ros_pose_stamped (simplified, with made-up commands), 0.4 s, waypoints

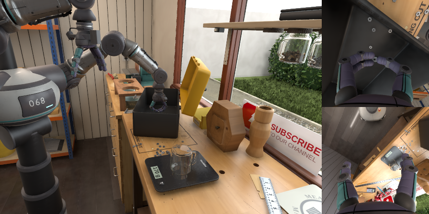R 325 23 357, 0 0 -100, 0 100 0, 83, tips 0 -50 96, 8 49 97, -8 49 97. L 337 393 107, 0 0 -100, -66 -75 0, 3, tips 0 8 84, 8 -7 85, -8 -7 85. Camera 722 -346 462, -42 83 -37, 89 46 3
right_pose: {position: {x: 0.3247, y: 0.0230, z: 0.3572}, orientation: {x: 0.001, y: -1.000, z: 0.000, w: 0.001}}
right_gripper: {position: 0.0832}
right_thumb: {thumb_x: 0.0000, thumb_y: -0.0498, thumb_z: 0.0961}
right_index: {index_x: 0.0076, index_y: 0.0490, index_z: 0.0969}
right_middle: {middle_x: -0.0076, middle_y: 0.0490, middle_z: 0.0969}
left_pose: {position: {x: 0.3372, y: 0.3933, z: 0.1067}, orientation: {x: -0.937, y: 0.350, z: 0.001, w: 0.002}}
left_gripper: {position: 0.0031}
left_thumb: {thumb_x: 0.0000, thumb_y: 0.0077, thumb_z: 0.0844}
left_index: {index_x: 0.0076, index_y: -0.0066, index_z: 0.0849}
left_middle: {middle_x: -0.0076, middle_y: -0.0068, middle_z: 0.0853}

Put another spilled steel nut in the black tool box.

right_pose: {position: {x: 0.3245, y: 0.0228, z: 0.3573}, orientation: {x: 0.001, y: -1.000, z: 0.000, w: 0.000}}
left_pose: {position: {x: 0.3760, y: 0.3479, z: 0.1412}, orientation: {x: -0.955, y: 0.297, z: 0.001, w: 0.002}}
left_gripper: {position: 0.0137}
left_thumb: {thumb_x: 0.0000, thumb_y: 0.0124, thumb_z: 0.0839}
left_index: {index_x: 0.0076, index_y: -0.0113, index_z: 0.0848}
left_middle: {middle_x: -0.0076, middle_y: -0.0116, middle_z: 0.0847}
